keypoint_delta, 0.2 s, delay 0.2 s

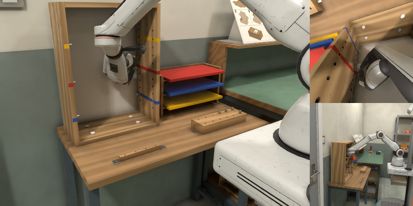R -93 247 1115, 29 8 95, -25 97 -1, 0, tips 24 54 154, 26 80 156, 9 62 100, -14 58 89, -30 57 80. Base. Camera 480, 0 35 94, 100 0 0

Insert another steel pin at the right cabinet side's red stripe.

R501498503502497500502497501t500501499i500499499m500500500r500500500l500500500 B500500500
